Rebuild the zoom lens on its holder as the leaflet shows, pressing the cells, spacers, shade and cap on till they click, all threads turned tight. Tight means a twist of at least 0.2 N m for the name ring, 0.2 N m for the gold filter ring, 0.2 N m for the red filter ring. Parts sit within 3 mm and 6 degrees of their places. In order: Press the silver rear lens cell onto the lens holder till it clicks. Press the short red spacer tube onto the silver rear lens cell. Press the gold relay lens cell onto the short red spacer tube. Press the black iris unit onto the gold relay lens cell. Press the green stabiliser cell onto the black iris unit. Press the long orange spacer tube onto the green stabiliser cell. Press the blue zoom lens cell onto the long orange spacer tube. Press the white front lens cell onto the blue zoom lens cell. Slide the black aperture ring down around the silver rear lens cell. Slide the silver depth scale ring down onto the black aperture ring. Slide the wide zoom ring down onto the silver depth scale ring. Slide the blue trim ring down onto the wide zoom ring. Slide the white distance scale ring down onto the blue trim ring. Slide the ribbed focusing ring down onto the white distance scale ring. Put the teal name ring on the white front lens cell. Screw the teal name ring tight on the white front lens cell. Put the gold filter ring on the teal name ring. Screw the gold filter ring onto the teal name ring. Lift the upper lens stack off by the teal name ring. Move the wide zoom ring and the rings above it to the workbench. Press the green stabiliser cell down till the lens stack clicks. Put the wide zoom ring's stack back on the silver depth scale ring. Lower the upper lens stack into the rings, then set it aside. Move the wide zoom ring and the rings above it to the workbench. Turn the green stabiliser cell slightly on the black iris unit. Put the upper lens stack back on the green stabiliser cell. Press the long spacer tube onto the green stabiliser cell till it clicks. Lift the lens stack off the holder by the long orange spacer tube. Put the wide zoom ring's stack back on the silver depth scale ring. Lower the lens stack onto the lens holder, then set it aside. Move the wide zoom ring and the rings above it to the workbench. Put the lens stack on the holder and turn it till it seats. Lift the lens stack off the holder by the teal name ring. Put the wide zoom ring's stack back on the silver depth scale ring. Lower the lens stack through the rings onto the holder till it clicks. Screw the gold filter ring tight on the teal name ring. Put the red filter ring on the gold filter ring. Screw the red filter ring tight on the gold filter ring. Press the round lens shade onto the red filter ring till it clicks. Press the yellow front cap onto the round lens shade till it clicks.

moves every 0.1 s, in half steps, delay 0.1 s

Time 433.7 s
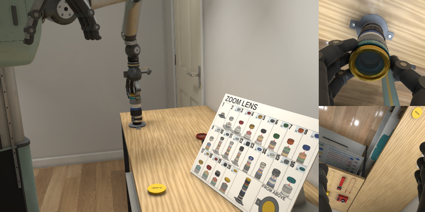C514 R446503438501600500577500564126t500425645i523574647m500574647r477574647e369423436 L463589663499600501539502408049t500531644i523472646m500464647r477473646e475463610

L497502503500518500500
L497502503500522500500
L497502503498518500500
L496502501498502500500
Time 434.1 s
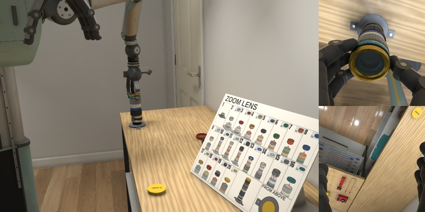C514 R446503438501600500577500564126t500425645i523574647m500574647r477574647e369423436 L463589663499600502531502405049t500531644i523472646m500464647r477473646e475463609

L498502500500488500500
L499502502500480500500e493494506
L497502503500480498500
L496502501500488498500
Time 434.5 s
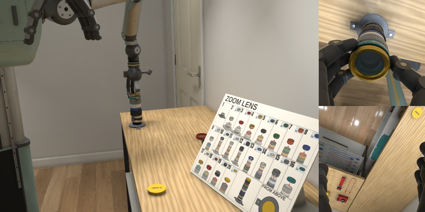C514 R446503438501600500577500564126t500425645i523574647m500574647r477574647e369423436 L463589663498600501534502406049t500531644i523472646m500464647r477473646e474463610

hold
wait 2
Lt500475492i500512497r500511497
hold
hold
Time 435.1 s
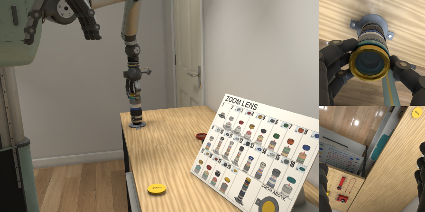C514 R446503438501600500577500564126t500425645i523574647m500574647r477574647e369423436 L463589663499600501539501408049t500531644i523472646m500464647r477474646e474462610

L496498501
L496496501
L498492500
L498486500500498500500
L496480499
L496476499
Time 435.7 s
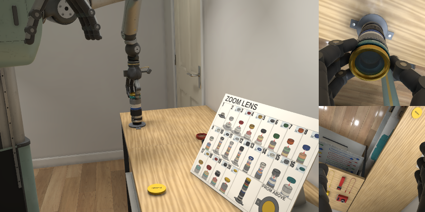C514 R446502438500600500577500564126t500425645i523574647m500574647r477574647e369423436 L463587663499600501540501408049t500531644i523472646m500464647r477474646e474461610

L496472501
L496466501
L496462501
L496462501
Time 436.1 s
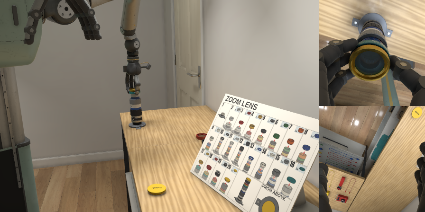C514 R446502438501600500577500564126t500425645i523574647m500574647r477574647e369423435 L463581663499600501540502408049t500531644i523472646m500464647r477474646e474457608

L498462500
L498464499
L504456493
L514452480
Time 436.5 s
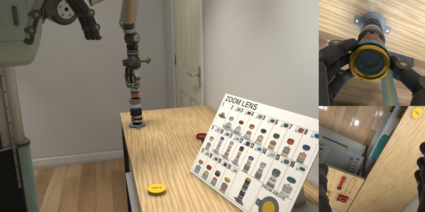C514 R446502438501600500577500564126t500425645i523574647m500574647r477574647e369423435 L463573663499600501540502408049t500531644i523472646m500464647r477474646e473451606

L535466457
L554488434
L564498425
L567500427
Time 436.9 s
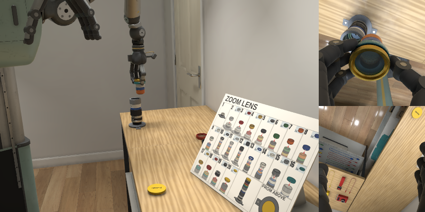C514 R446502438501600500577500564126t500425645i523574647m500574647r477574647e369423435 L473568652499600501540502408049t500531644i523472646m500464647r477474646e474442598

L565498427
L561504428
L543530449
L526562469
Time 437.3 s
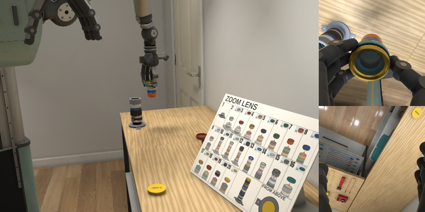C514 R446503438500600500577500564126t500425645i523574647m500574647r477574647e369423435 L487570636499600501540502408049t500531644i523472646m500464647r477474646e476437589

L509584487
L501594498
L498588500
L496580499
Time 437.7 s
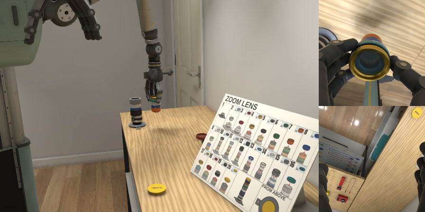C514 R446502438501600500577500564126t500425645i523574647m500574647r477574647e369423436 L490589634498600501540501408049t500531644i523472646m500464647r477474646e480448594

L496564499
L496552499
L496544499
L496536501500500500500
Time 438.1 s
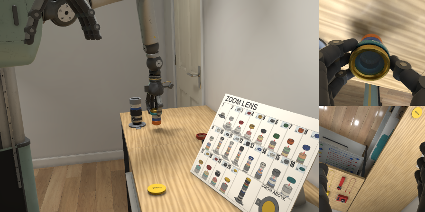C514 R446503438501600500577500564126t500425645i523574647m500574647r477574647e368423435 L490603633499600501540501408049t500531644i523472646m500464647r477474646e481460600

L498528500
L498520500
L498510500
hold
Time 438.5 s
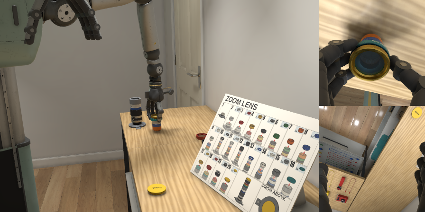C514 R446503438500600500577500564126t500425645i523574647m500574647r477574647e369423435 L490610634498600501540501408049t500531644i523472646m500464647r477474646e481467603

hold
hold
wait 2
L496500501
L496502501
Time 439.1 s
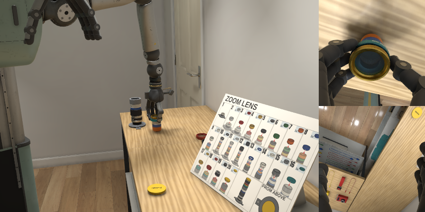C514 R446503438501600500577500564126t500425645i523574647m500574647r477574647e369423435 L490610633499600501540501408049t500531644i523472646m500464647r477474646e480467603

L498502499
L498502499
L498502500
L496500501
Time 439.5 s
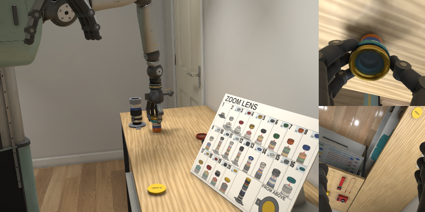C514 R446503438501600500577500564126t500425645i523574647m500574647r477574647e369423435 L490612633499600501540501408049t500531644i523472646m500464647r477474646e480468604

L496500499
L496502499
L496496501
hold
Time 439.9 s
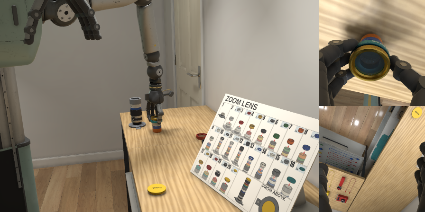C514 R446502438501600500577500564126t500425645i523574647m500574647r477574647e369423435 L490612633499600501540501408049t500531644i523472646m500464647r477474646e480469604

hold
hold
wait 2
L498498499
L498500499502502500500t500481495i500509498m500515497r500508498
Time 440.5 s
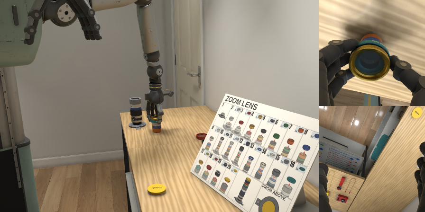C514 R446503438500600500577500564126t500425645i523574647m500574647r477574647e369423435 L490612633499600501540501408049t500531644i523472646m500464647r477474646e480468604

Lt500493499i500503500m500505500r500503500
L498498500500500500500t500501500i500499500m500499500r500499500
hold
Li500499500m500499500r500499500
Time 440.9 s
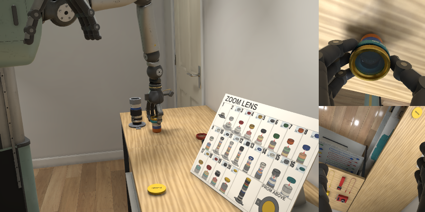C514 R446503438501600500577500564126t500425645i523574647m500574647r477574647e369423435 L490612633499600502539502408051t500533645i523471646m500463647r477473646e480468604

Lt500500499i500499500m500499500r500499500
Lt500502500i500497500m500497500r500497500
Lt500507500i500491500m500494500r500490500
Lt500508500i500491500r500488500
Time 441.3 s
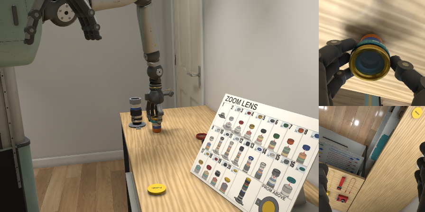C514 R446503438501600500577500564126t500425645i523574647m500574647r477574647e369423435 L490612633499600501539502408056t500534644i523469646m500461647r477470646e480468604

Lt500505500i500494500m500498499r500491500
Lm500501499r500497500
hold
Lt500503500i500497500m500499500r500498500
Lt500504500i500496500r500497500
Lm500499500
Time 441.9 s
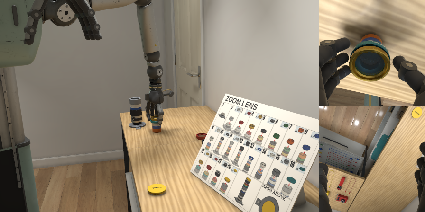C514 R446503438501600500577500564126t500425645i523574647m500574647r477574647e369423435 L490612633499600501539502408065t500541644i523461646m500458646r477460646e480468604

hold
L496494501
L496472501t500503500i500497500m500498500r500497500
L498444500
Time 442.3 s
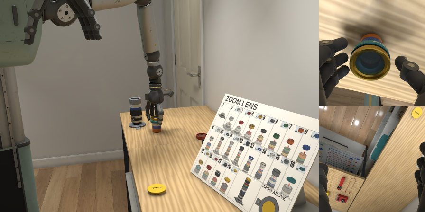C514 R446503438501600500577500564126t500425645i523574647m500574647r477574647e369423435 L490612633499600501539502408068t500543644i523458646m500458646r477458646e480468604

L498418499500500498500
L496404499
L496400499498500499500
L491404506
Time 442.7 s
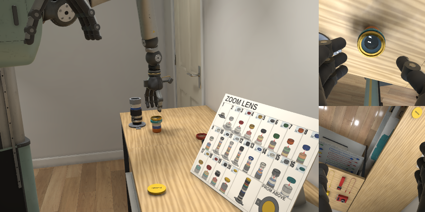C514 R446503438500600500577500564126t500425645i523574647m500574647r477574647e369423435 L490593633500600502539502408072t500546644i523456646m500456646r477456646e481455598

L472430529
L451458555
L439480570498500499500
L435494573
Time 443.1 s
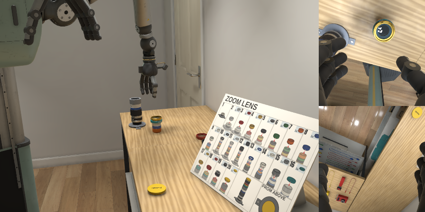C514 R446503438500600500577500564126t500425645i523574647m500574647r477574647e369423435 L483580641500600501539501408072t500546644i523456646m500456646r477456646e479446594

L433498573
L433500571
L439508564
L449518553
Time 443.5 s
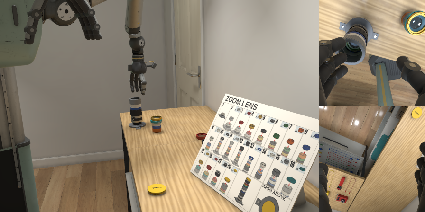C514 R446502438501600500577500564126t500425645i523574647m500574647r477574647e369423435 L469580657500600500539500408072t500546644i523456646m500456646r477456646e477453602

L469532532
L488540511
L496528501
hold
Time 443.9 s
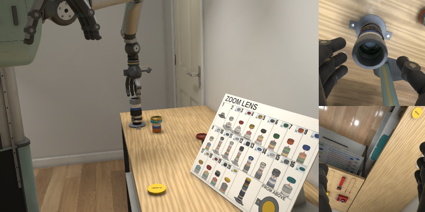C514 R446502438501600500577500564126t500425645i523574647m500574647r477574647e369423435 L464587663500600500539500408072t500546644i523456646m500456646r477456646e476464608

hold
hold
hold
hold
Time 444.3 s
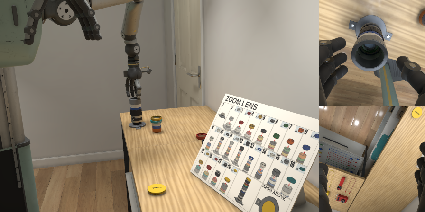C514 R446503438501600500577500564126t500425645i523574647m500574647r477574647e369423435 L464588663500600500539500408072t500546644i523456646m500456646r477456646e476464609

L498516500t500499500i500501500m500501500r500501500
L498536500
L498550500
L498554500
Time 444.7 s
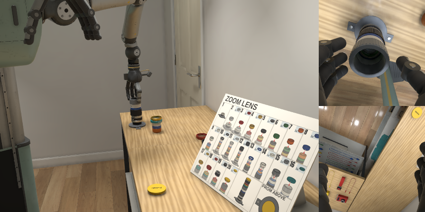C514 R446503438501600500577500564126t500425645i523574647m500574647r477574647e369423435 L464592663500600500539500408071t500545644i523456646m500456646r477456646e476467610

L496552499
L496544501t500498500i500502500m500502500r500502500
L496534501t500497500
L498522500t500491500i500504500m500504500r500505500
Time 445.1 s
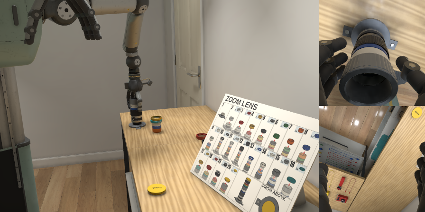C514 R446503438501600500577500564126t500425645i523574647m500574647r477574647e369423435 L464604663500600500539500408070t500545644i523457646m500457646r477457646e475476612

Lt500499500i500501500m500501500r500501500
Lt500494500i500504500m500504500r500504500
L496498499t500499500i500502500m500502500r500502500
Lt500495500i500505500m500505500r500505500
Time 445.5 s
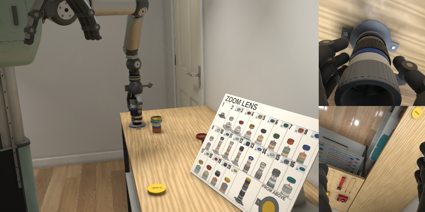C514 R446503438501600500577500564126t500425645i523574647m500574647r477574647e369423435 L464606663500600500539500408062t500540645i523460646m500460646r477460646e475479613

Lt500493500i500507500m500507500r500507500
Lt500490500i500510500m500510500r500510500
Lt500495500i500506500m500499500r500505500
Lt500501500i500505500r500504500
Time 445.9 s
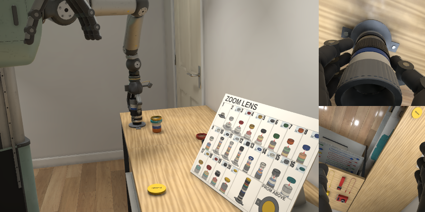C514 R446503438501600500577500564126t500425645i523574647m500574647r477574647e369423435 L464606663500600500539500408054t500535645i523468646m500463647r477468646e475479613

Lt500499500i500499500m500501500r500500501
Lt500493499i500502500m500506500r500503500
Lt500485497i500505499m500510499r500507499
Lt500481495i500508498m500511498r500509498
Lm500511498r500509498
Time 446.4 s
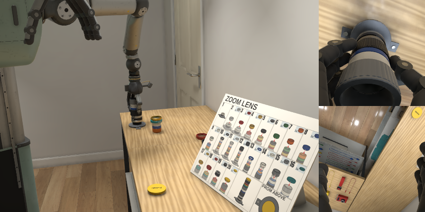C514 R446503438501600500577500564126t500425645i523574647m500574647r477574647e369423435 L464606663500600500539500408053t500533645i523472646m500463647r477469647e475479613

Lt500482496i500506499m500513498r500511498
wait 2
L498496500
L498492500
L498486500
L498482500
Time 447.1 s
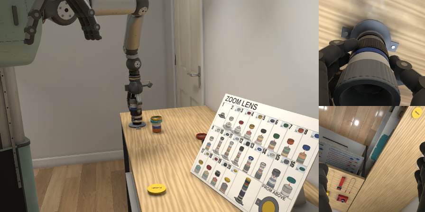C514 R446503438501600500577500564126t500425645i523574647m500574647r477574647e369423435 L464605663500600500539500408052t500532645i523473646m500463647r477469647e475478612

L498476500
L498472500
L496468501
L496466499
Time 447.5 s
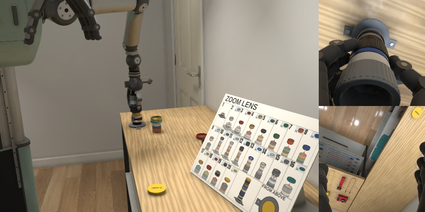C514 R446503438501600500577500564126t500425645i523574647m500574647r477574647e369423435 L464600663500600500539500408052t500532645i523473646m500463647r477469647e475475612

L498468499
L500468498
L504466501
L513464503
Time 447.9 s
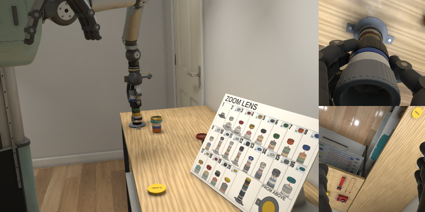C514 R446503438501600500577500564126t500425645i523574647m500574647r477574647e369423435 L464594663500600500539500408052t500532645i523473646m500463647r477469647e476469610

L534476504
L557490505
L569498506
L570500508
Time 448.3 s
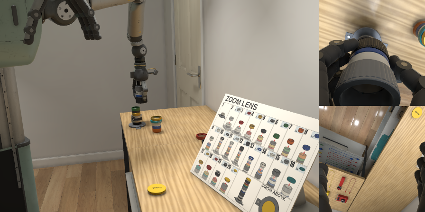C514 R446503438501600500577500564126t500425645i523574647m500574647r477574647e369423435 L474590664500600500539500408052t500532645i523473646m500463647r477469647e476465609

L569500506
L569498506
L567498507
L565502505502500500500
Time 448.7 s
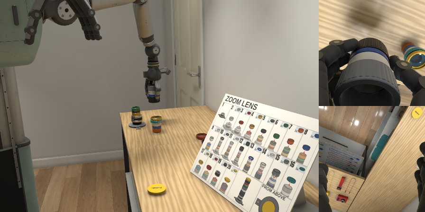C514 R446503438500600500577500564126t500425645i523574647m500574647r477574647e369423435 L490590665500600500539500408052t500532645i523473646m500463647r477469647e476466609

L546522503
L530546503
L511562502
L500564500
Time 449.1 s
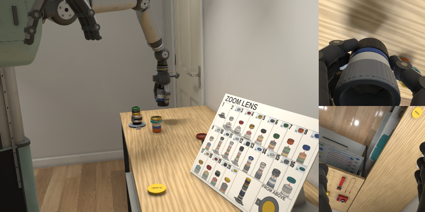C514 R446503438501600500577500564126t500425645i523574647m500574647r477574647e369423435 L500598666500600500540500408052t500532645i523473646m500463647r477469647e476473610

L496558501
L496552501
L498544499
L498536499
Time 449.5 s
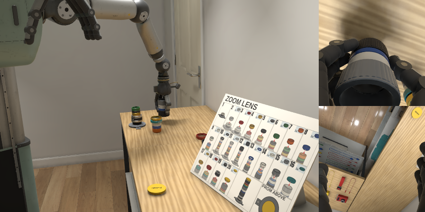C514 R446502438501600500577500564126t500425645i523574647m500574647r477574647e369423435 L500609666500600500540500408052t500532645i523473646m500463647r477469647e475485613

L498528500
L496524501
L496520499
L496514499
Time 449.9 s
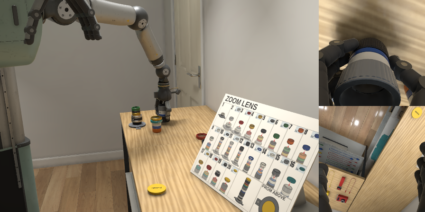C514 R446503438501600500577500564126t500425645i523574647m500574647r477574647e369423435 L500617666500600501540500408052t500532645i523473646m500463647r477469647e473493613

L498506500
hold
hold
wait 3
L498498499
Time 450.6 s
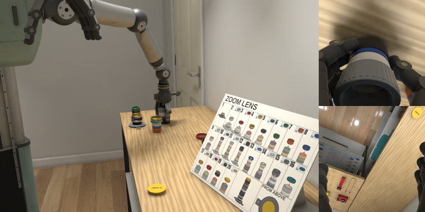C514 R446503438501600500577500564126t500425645i523574647m500574647r477574647e369423435 L500619666500600501540500408052t500532645i523473646m500463647r477469647e472495613

L498500499
L496502499
L496502501
L498502500
L498502499
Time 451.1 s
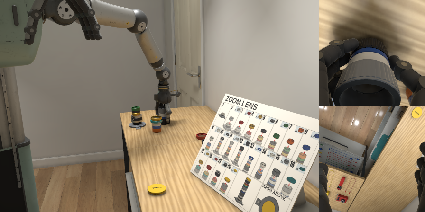C514 R446503438501600500577500564126t500425645i523574647m500574647r477574647e369423435 L500620666500600501540500408052t500532645i523473646m500463647r477469647e472496614

L496502499
L498502499
L498496499
hold
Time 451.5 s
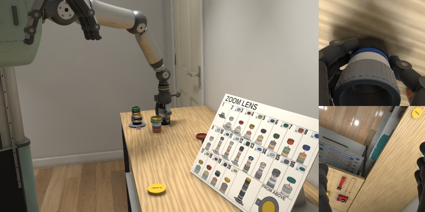C514 R446503438501600500577500564126t500425645i523574647m500574647r477574647e369423435 L500621666500600501540501408052t500532645i523473646m500463647r477469647e472497614

Li500504499r500511497
hold
hold
hold
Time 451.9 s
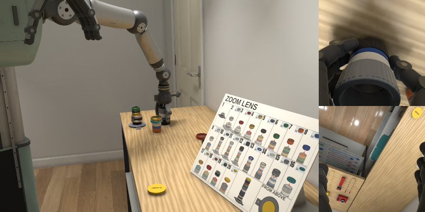C514 R446503438500600500577500564126t500425645i523574647m500574647r477574647e369423435 L500621666500600501540500408052t500532645i523473646m500463647r477469646e472497614

L496498499498500500500
Lt500487497i500503500m500510499r500509498
Lt500496499i500501500m500503500r500503500
L498498500500500502500t500501500i500499500m500499500r500499500
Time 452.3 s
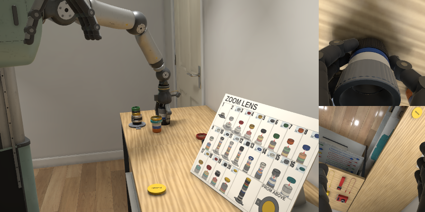C514 R446503438501600500577500564126t500425645i523574647m500574647r477574647e369423435 L500621666500600500540500408052t500533645i523473646m500463647r477469646e471498614

hold
Li500499500m500499500r500499500
Lt500501500i500498500m500499500r500499500
L496498499t500503500i500496500m500497500r500497500
Lt500508500i500490500m500493500r500492500
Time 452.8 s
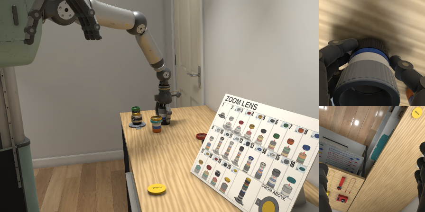C514 R446503438501600500577500564126t500425645i523574647m500574647r477574647e369423435 L500621666499600500540500408056t500535645i523471646m500461647r477467647e471498614

Li500489500m500495500r500493500
Lt500505500i500492501m500498500r500496500
Lt500502500
Lt500504500i500496500m500497500r500496500
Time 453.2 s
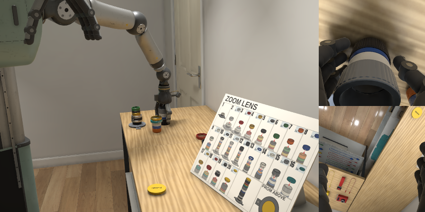C514 R446503438501600500577500564126t500425645i523574647m500574647r477574647e369423435 L500621666499600500540500408068t500541645i523460647m500456647r477461647e471498614

Lm500498500
Li500497500m500499500
L498494499
L498470499t500502500i500498500r500498500
L498442500m500502500r500499500
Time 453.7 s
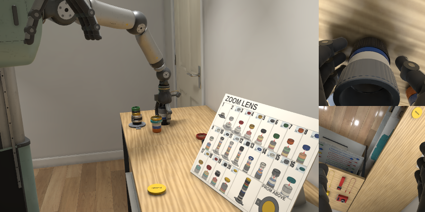C514 R446503438501600500577500564126t500425645i523574647m500574647r477574647e369423435 L500620666499600500540500408072t500544645i523457647m500454647r477457647e472497614

L498418500
L496406499
L492398500500498500500
L483406498498490500500
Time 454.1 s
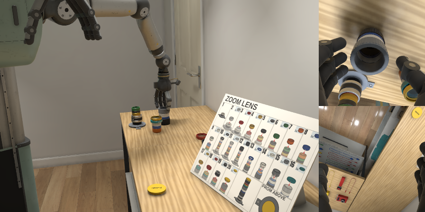C514 R446503438500600500577500564126t500425645i523574647m500574647r477574647e369423435 L500602666500600500540501408072t500545645i523456647m500456647r477457647e475481612

L456440498498466500500
L427478497500442500500
L414496494500434500500
L412498494500432500500t500498500i500502500m500501500r500502500
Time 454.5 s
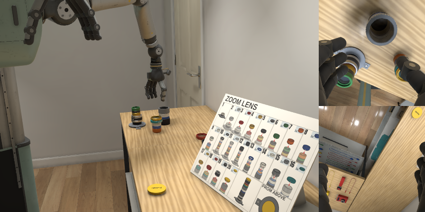C514 R446503438500600500577500564126t500425645i523574647m500574647r477574647e369423435 L489591665500600500566500425072t500545645i523456647m500456647r477457647e476468609

L414498494500432500500t500495500i500505500m500505500r500504500
L414498494500432500500
L421508494500438500500t500498500i500501500m500501500r500501500
L435520495500448500500t500492500i500504500m500503500r500504500
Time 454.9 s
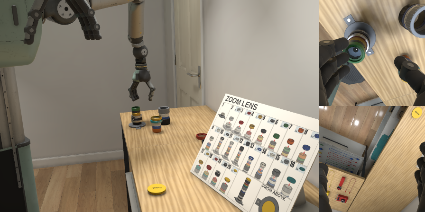C514 R446502438501600500577500564126t500425645i523574647m500574647r477574647e369423435 L471591664500600500594500467065t500542645i523460647m500460647r477460647e475465610

L462534497500470500500t500498500i500501500m500501500r500501500
L486538501t500493500i500504500m500504500r500504500
L496528501t500502500i500499500m500501500r500499500
Li500499500r500499500
